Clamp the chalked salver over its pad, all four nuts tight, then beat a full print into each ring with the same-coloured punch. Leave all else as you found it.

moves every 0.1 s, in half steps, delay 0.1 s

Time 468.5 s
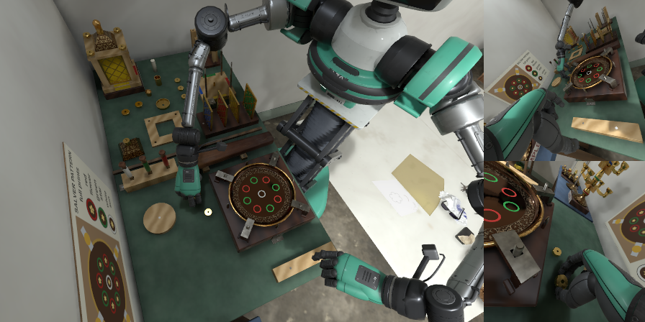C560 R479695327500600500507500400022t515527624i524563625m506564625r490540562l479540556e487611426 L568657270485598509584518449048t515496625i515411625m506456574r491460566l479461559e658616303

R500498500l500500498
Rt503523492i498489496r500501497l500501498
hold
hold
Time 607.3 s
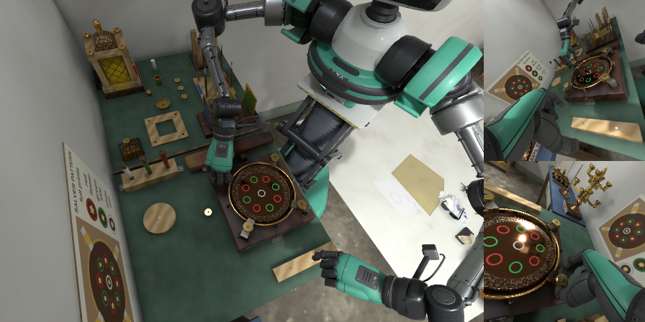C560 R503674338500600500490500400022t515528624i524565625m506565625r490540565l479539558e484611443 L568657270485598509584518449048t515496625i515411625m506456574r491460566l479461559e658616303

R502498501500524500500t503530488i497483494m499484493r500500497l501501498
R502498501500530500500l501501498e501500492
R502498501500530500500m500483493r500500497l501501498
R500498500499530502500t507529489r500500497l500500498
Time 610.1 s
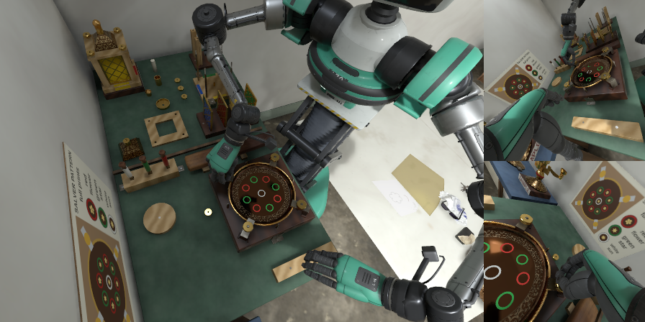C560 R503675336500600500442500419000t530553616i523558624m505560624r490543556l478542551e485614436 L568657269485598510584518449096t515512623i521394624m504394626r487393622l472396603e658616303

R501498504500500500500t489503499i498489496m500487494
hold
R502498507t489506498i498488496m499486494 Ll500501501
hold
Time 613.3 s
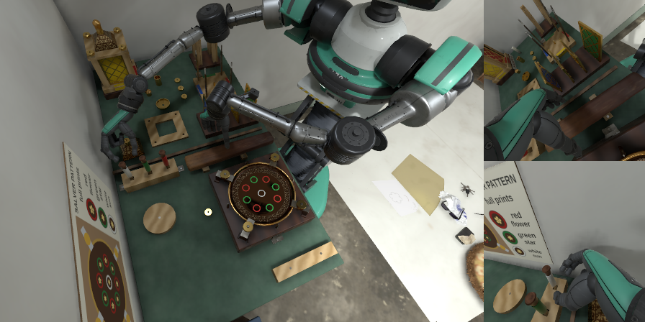C560 R423670348529571436409500459040t515519624i523574625m506574625r490541566l479539560e486622452 L498673374513594468535465413093t515507625i521400626m504399625r487399622l473402606e574614333

L503556499501500503500
L501528498
hold
R499500502
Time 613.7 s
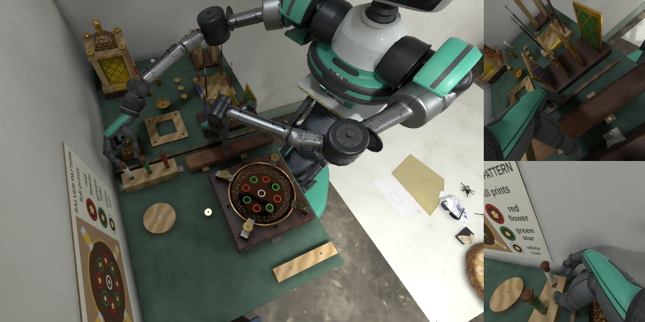C560 R424673348529571436409500459040t515519624i523574625m506574625r490541566l479539560e487624451 L498683374512594468535466413093t515507625i521400626m504399625r487399622l473402606e574618335

hold
hold
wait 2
R503498499 L500500500
hold
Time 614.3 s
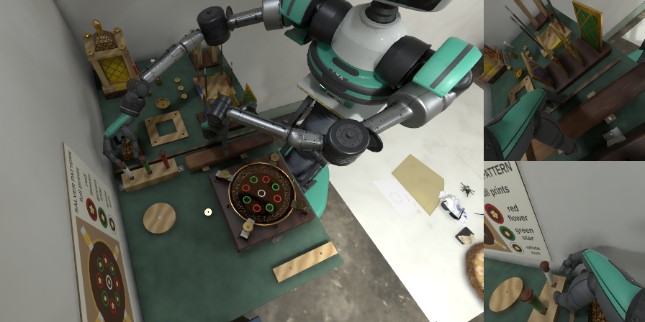C560 R423673348529571436409500459040t515519624i523574625m506574625r490541566l479539560e487624451 L498683374512594469535466413093t515507625i521400626m504399625r487399622l472402605e574619334

R501498498
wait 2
Rt503503500i498501500m498493501r500498495l500499496 Ll500498499
Rm497490498
Ri498501500m498488496r500498495l500499496
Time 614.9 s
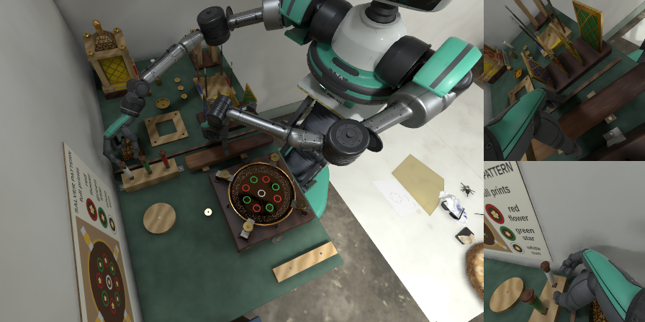C560 R423673347529571436409500459040t515519625i523574625m506573625r490540566l479539559e487624451 L498683374512594468535466413093t515507625i521400626m504399625r487399622l472401605e574619335

Rm500488495r500498496
Rm501489495r500499497
Rm501489494
Rm500489494
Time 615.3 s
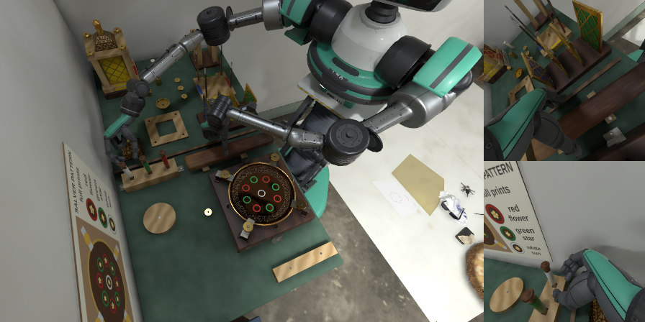C560 R423673347529571436409500459031t517522625i521575625m504560621r490538560l479538555e487624451 L498683374512594469535466413093t515507625i521400626m504399625r487399622l473400605e574619335

Rm500490494
Rm500491495l501500500
Rm501492495
hold
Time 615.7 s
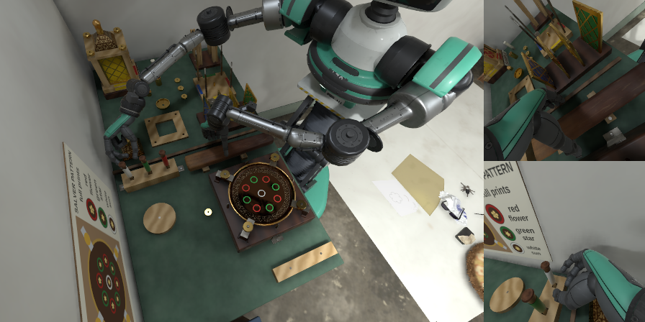C560 R423673347529571436409500459023t518522625i521575625m505545613r490538559l479538555e487624451 L498683374512594468535466413093t515507625i521400626m504399625r487399622l473400605e574619335

Rm500497498
R501500498
R503506484
R506510468500502500500
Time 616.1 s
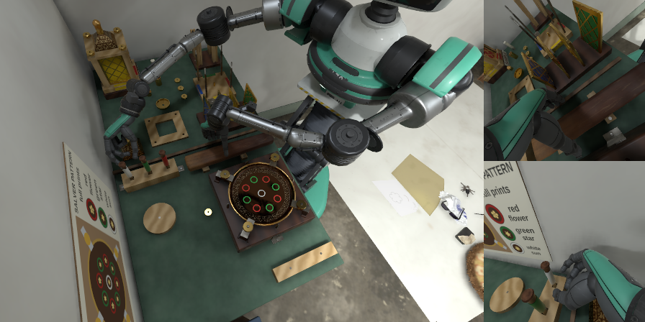C560 R423673347529571436409500459021t518522625i521575625m505540610r490538559l479538555e487624451 L498683374512594468535466413093t515507625i521400626m504399625r487399622l473400605e574619335

R509514459
R509512459
R508510469e501498469
R504506480
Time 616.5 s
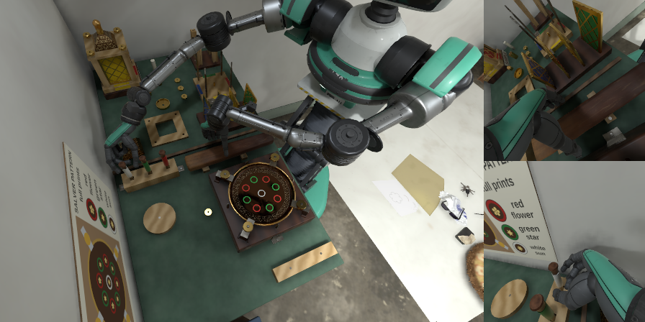C560 R425675340529571436409500459021t518522625i521575625m505540610r490538559l479538555e487625444 L498683373512594468535466413093t515507625i521400626m504399625r487399622l473400605e574619335

R501504492
L502500501
R500500500
R500498500
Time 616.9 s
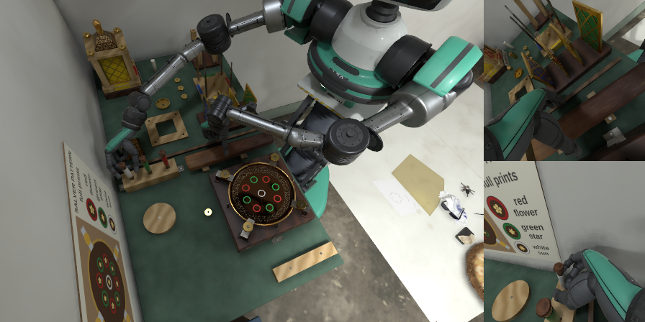C560 R426677337529571436409500459021t518522625i521575625m505540610r490538559l479538555e488625441 L498683374512594468535466413093t515507625i521400626m504399625r487399622l473400605e574618335

Rt500508500i500492500
Rt499513500i501494501
Rt500514500i501487497
Rt501515499i500487497
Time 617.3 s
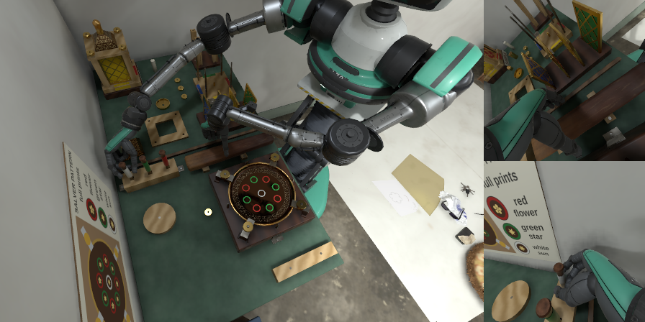C560 R425677337529571436409500460009t517531625i522569626m505540610r490538559l479538555e488625441 L498683373512594468535466413093t515507625i521400626m504399625r487399622l473400605e574618335

Ri499488497
Rt501508499i499488496
Rt501512496i499488495
Rt501517494
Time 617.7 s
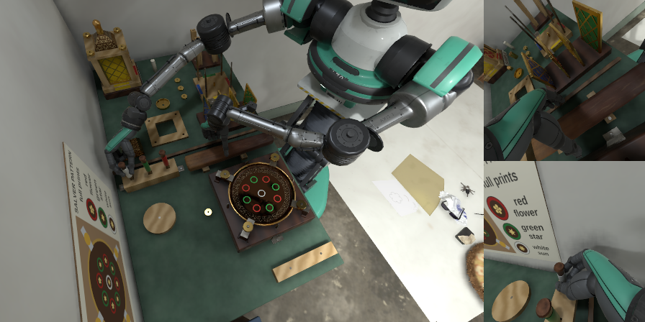C560 R426677337529571436409500460000t518537625i522560624m505539609r490538559l479538555e488625441 L498683373512594468535466413093t515507625i521400626m504399625r487399622l473400605e574618335

Rt501521491m500501501
Rt501524489
Rt500525488m500502502
Rt500527486
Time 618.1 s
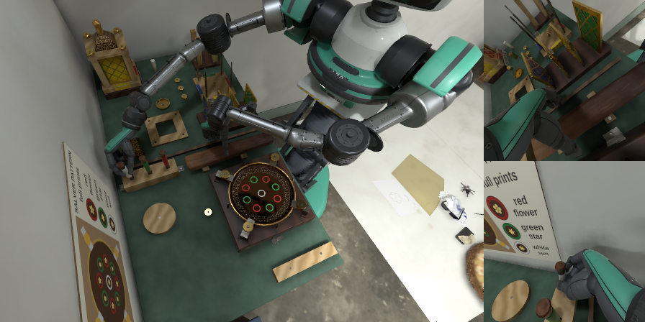C560 R425677337529571436409500460000t519540624i522561623m505540609r490538559l479538555e488625441 L498683373512594468535466413093t515507625i521400626m504399625r487399622l473400605e574618335

hold
L500498500
L500486500
Rt498500500m500499501 L506476502
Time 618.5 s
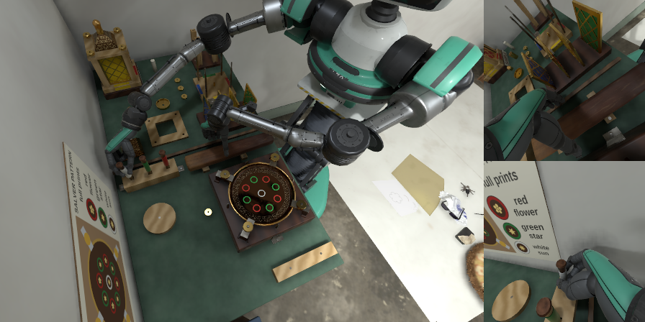C560 R426677337529571436409500459000t519543623i522563624m505540609r490538559l479538555e488625442 L498683373512594468535466413093t515507625i521400626m504399625r487399622l473400605e574618335

L529478507
Rt497502500m500499502 L550492514500502500500
Rt497507499m500501503 L543512511
Rt496511498m500504505 L519524506
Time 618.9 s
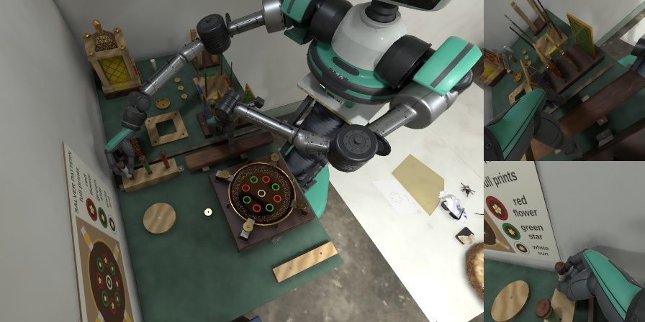C560 R425677337529571436409500460000t518538625i522560623m505537608r490538559l479538555e488625441 L504680375511594468534466412093t515507625i521400626m504399625r487399622l473400605e577618330

Rt497514496m500507505 L504520501
hold
Rt501505497m499503500
Rt501506495m500503499
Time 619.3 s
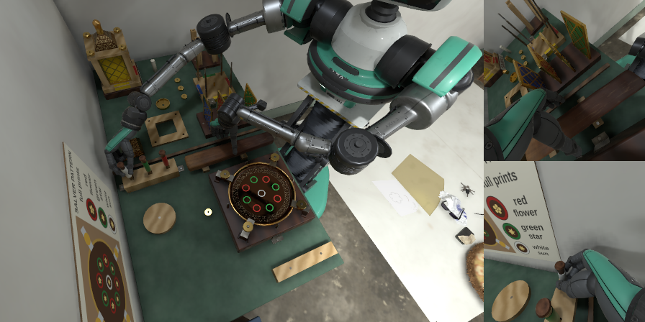C560 R425677337529571436409500460000t518540625i522561624m505539610r490538559l479538555e488625441 L505683376512594468534466412093t515507625i521400626m504399625r487399622l473400605e578620329

Rt499505495 L500500500t500498500i500502500m500502500r500503500l500503501
Rt499510493m500505503 L499508502499500497500t500496500i500504500m500505500r500505500l500504502
Rt499515493m500505506 L499520502497500497500r500505500l500505502
Rt499518494 L501530503495500496500t500496500i500503500m500505500r500505500l499505502
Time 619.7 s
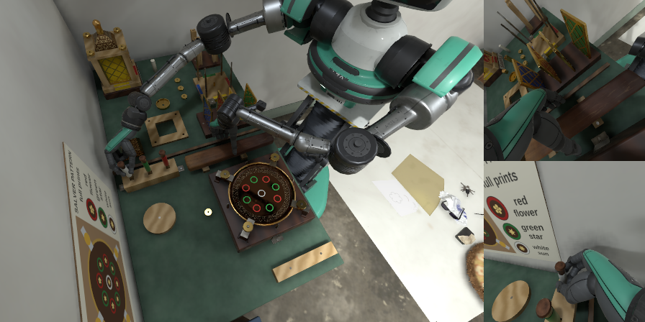C560 R425677337529571436409500460000t518538622i522559623m505539606r490538559l479538555e488625441 L505684376513594468534466412086t515504625i521403626m504403625r487402622l473405607e578620329

L500534500494500498500t500497500i500503500m500505500r500505500
L500530500494500498500t500496500i500503500m500505500r500505500l500505502
L500524500494500498500t500497500i500503500m500505500r500505500l500507501
L502514501492500498500t500497500i500503500m500505500r500505500e496512511
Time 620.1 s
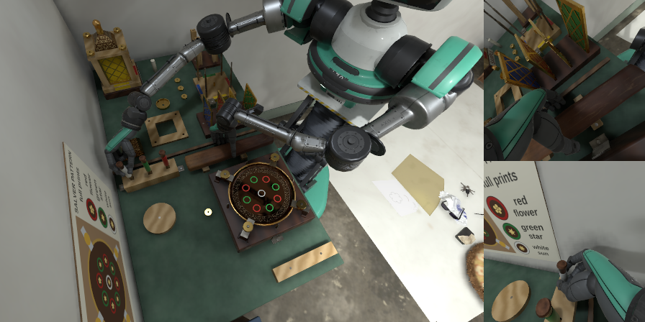C560 R425677337529571436409500460000t518541623i522561623m506541609r490538559l479538555e488625441 L505690376514592465533462414078t515500625i521406626m504408625r487408622l472409609e576622332

L503508499492500498500t500497500i500503500m500505500r500505500e499512510
L503504497492500498500t500497500i500503500m500505500r500505500l500503500
L501500496492500498500t500497500i500503500m500505500r500505500l500504500
L503502497492500498500t500497500i500503500m500505500r500505500l500504500
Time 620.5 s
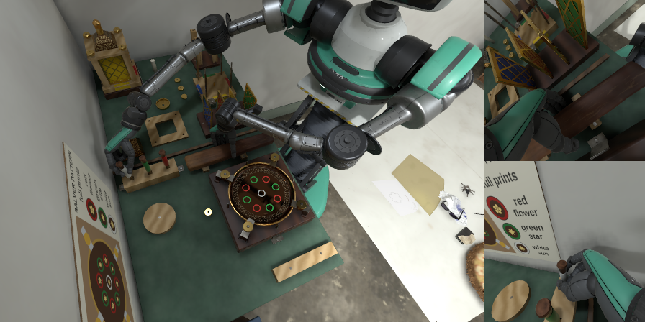C560 R425677337529571436409500459000t518541623i522561624m506541609r490538559l479538555e488625442 L506692375516590460532456416069t515496625i521410626m504414625r488414622l472417609e576624335

L504500495492500498500t500497500i500503500m500505500r500505500l500504500
L502498494492500498500t500497500i500503500m500505500r500505500l500504500
L501496496492500498500t500497500i500503500m500505500r500505500l500504500
L501498496490500497500t500497500i500503500m500505500r500501500l500504500
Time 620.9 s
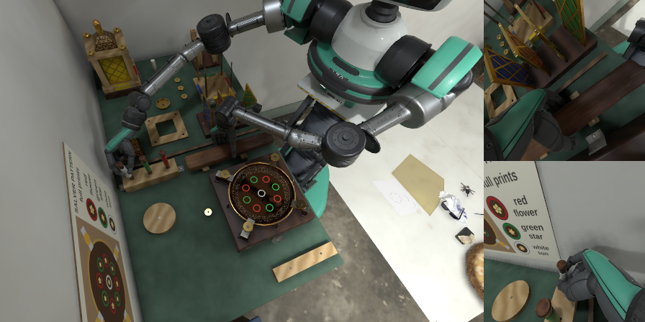C560 R426677337529571436409500460000t518541623i522561624m506541609r490538559l479538555e488625441 L506692374518587455531452418061t515493625i521414626m504420626r488419622l472422609e575623336

L503498497490500497500t500496500i500503500m500500499r500499500l500504500e494504511
L503500497i501503500m500499500l500504500e498510508
L503500497497500497500t500496500i501504500r500499500l500504500e503512505
L504500495t500495500i500504500l501500500
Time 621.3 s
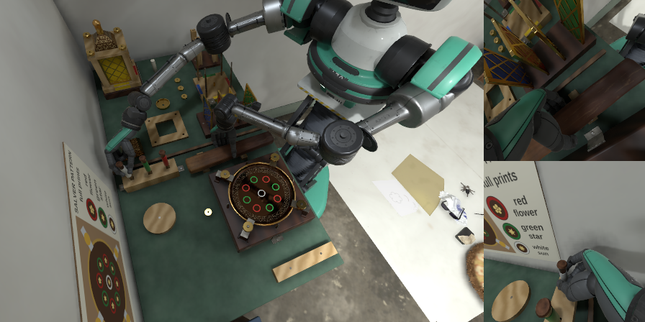C560 R425677337529571436409500460000t518541623i522561624m506541609r490538559l479538555e488625442 L507692373519585451531447421055t515489625i521417626m504421625r488419622l472426609e574623337

L504502495498500499500i500504500
Lt500495500i500505500
Lt500499500i500501500m500501500l500498500
Lt500487498i500506499m500504499r500502500l500499500
Lt501476495i499512498m500507498r500503500
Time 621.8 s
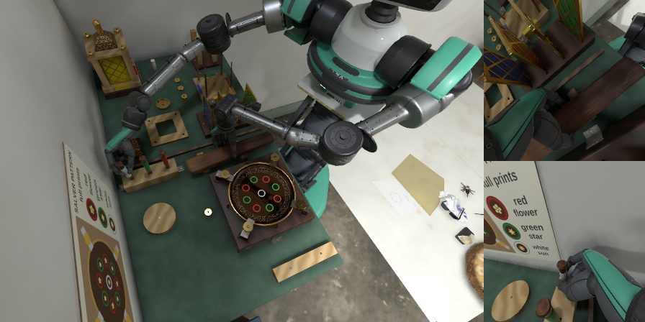C560 R425677337529571436409500460000t518541623i522561624m506541609r490538559l479538555e488625442 L507692373520584450530446422051t515486625i521421626m504421626r487419622l473426609e574624338

L500498500t502467492i499517497m500509498r500504499l500501500
Lt502469492r500504499
Lt502469492i500519497m501511498r500505499
Li500519496l500502500
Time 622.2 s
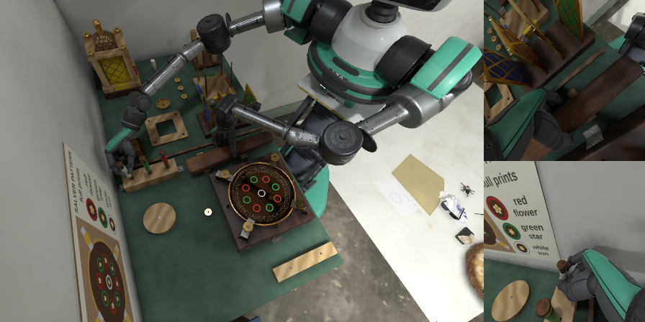C560 R425677337529571436409500460000t518541623i522561624m506541609r490538559l479538555e488625442 L507692373520584449530446422046t515482624i520422625m504422625r487421621l472424609e574624338

hold
Lm500507498l501503500
hold
Lt500477492i500517496m500509498r500503500l500501500
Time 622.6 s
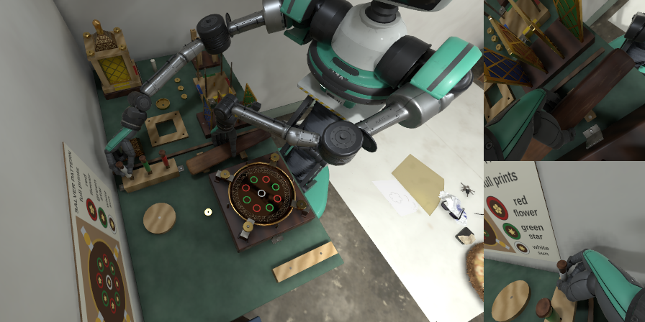C560 R425677337529571436409500460000t518541623i522561624m506541609r490538559l479538555e488625442 L507692372520584449530446422027t517471623i521429624m505429624r487425621l472425609e574624338

Lt500484495i500514497m500508498r500502500l500501500
L502494501t500495499i500505500m500503500r500500501
L501492503t501500500i500499500m500498500r500498500l500499500
Lt500501500i500498500m500498500r500497500l500498500
